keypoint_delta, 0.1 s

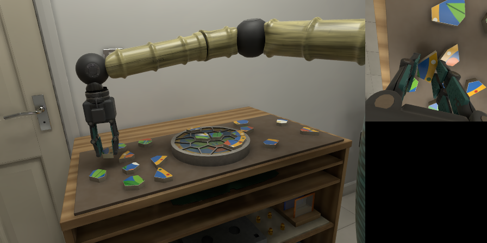R -248 272 658, 0 100 1, 98 0 18, 35. Base. Camera 343, -2 30 95, 100 7 0

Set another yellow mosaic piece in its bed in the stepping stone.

R539485502510501518494500479 B500500500
